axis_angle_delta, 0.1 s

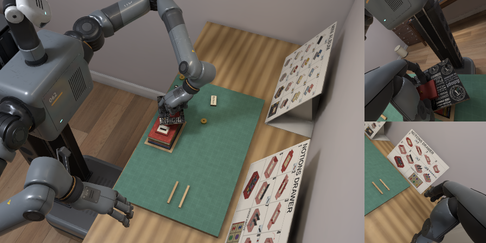R 439 -302 305, -1 0 -100, 97 25 0, 96, tips 17 -13 122, 29 106 123, 6 107 125, -18 107 121. L 417 202 118, 0 0 -100, 75 66 0, 18, tips 17 -23 107, 26 -69 109, 6 -45 63, -14 -43 56. Base. Camera 760 -568 1205, -22 55 -81, 93 38 0

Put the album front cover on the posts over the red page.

right position: 0.0 0.0 0.0; thumb: 0.0 0.0 0.0
left position: -0.4 -4.3 0.0; rotation: 0.00 0.00 -1.00 15.5; gripper: 0.3; thumb: 0.1 -0.8 -0.2; index: -0.1 0.9 -0.4; ring: 0.0 0.0 0.0
base: 0.0 0.0 0.0
